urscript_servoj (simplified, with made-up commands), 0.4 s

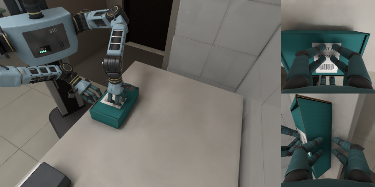R joints 97 16 -118 121 -155 65 105, 449 63 35, 69 36 -63, -56 -28 -78, 23, tips 19 -19 131, 19 20 131, -19 19 131, -19 -19 131. L joints 112 20 -121 72 -65 74 -19, 565 123 88, 4 1 -100, 46 -89 1, 14, tips 19 17 129, 19 -13 129, -19 -14 129, -19 13 129. Torso joints 581. Base. Camera 1019 -145 684, -51 47 -72, 64 76 4
right: servoj([1.6933, 0.2727, -2.0603, 2.1079, -2.7080, 1.1329, 1.8277])
right: rq_move(203)
right: set_thumb([0.019, -0.019, 0.131])
right: set_index([0.019, 0.020, 0.131])
right: set_middle([-0.019, 0.019, 0.131])
right: set_ring([-0.019, -0.019, 0.131])
left: servoj([1.9473, 0.3467, -2.1182, 1.2639, -1.1286, 1.2922, -0.3330])
left: rq_move(223)
left: set_thumb([0.019, 0.017, 0.129])
left: set_index([0.019, -0.013, 0.129])
left: set_middle([-0.019, -0.014, 0.129])
left: set_ring([-0.019, 0.013, 0.129])
set_torso([0.581])
set_base([0.000, 0.000, 0.0000])

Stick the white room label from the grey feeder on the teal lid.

right: servoj([1.6936, 0.2721, -2.0594, 2.1019, -2.7037, 1.1267, 1.8238])
right: rq_move(202)
right: set_thumb([0.018, -0.020, 0.132])
right: set_index([0.019, 0.020, 0.132])
right: set_middle([-0.019, 0.020, 0.131])
right: set_ring([-0.019, -0.020, 0.131])
left: servoj([1.9430, 0.3380, -2.1298, 1.2640, -1.1421, 1.2851, -0.3238])
left: rq_move(186)
left: set_thumb([0.019, 0.023, 0.132])
left: set_index([0.019, -0.023, 0.132])
left: set_middle([-0.019, -0.023, 0.131])
left: set_ring([-0.019, 0.024, 0.132])
set_base([0.000, 0.000, -0.0001])
